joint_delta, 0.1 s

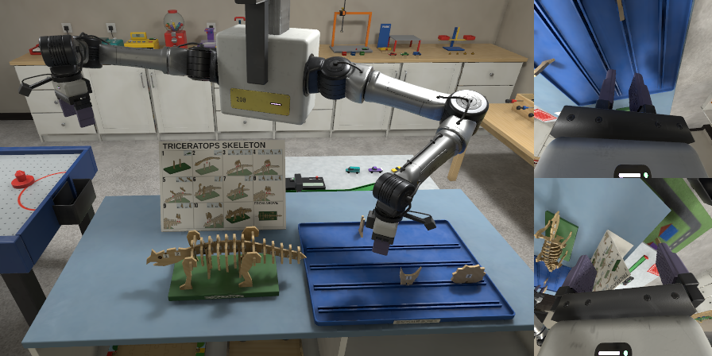R joints 106 68 -90 107 -80 103 -116, 463 -388 420, 0 0 -100, -40 -91 0, 94. L joints 63 82 -86 113 77 -71 -60, 387 456 146, 0 0 -100, 100 -7 0, 24. Torso joints 451. Base. Camera 1171 410 813, -80 -28 -53, -34 94 0

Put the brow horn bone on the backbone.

L482540505458526529562500
